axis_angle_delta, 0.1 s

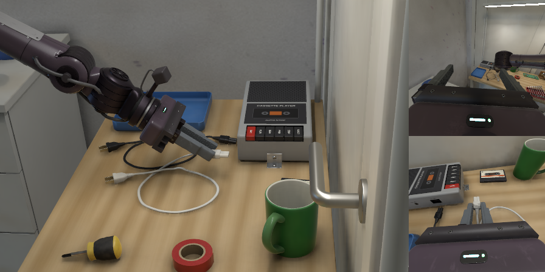R 395 -681 853, -4 -83 -56, -100 5 0, 18. L 421 47 1239, 39 -92 -7, -92 -39 -4, 110. Camera -554 -837 1427, 86 15 -49, 13 -99 -7

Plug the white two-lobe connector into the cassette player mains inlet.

right position: 4.0 1.2 0.5; rotation: -0.02 0.06 1.00 1.0; gripper: 0.0
left position: 0.0 0.0 0.0
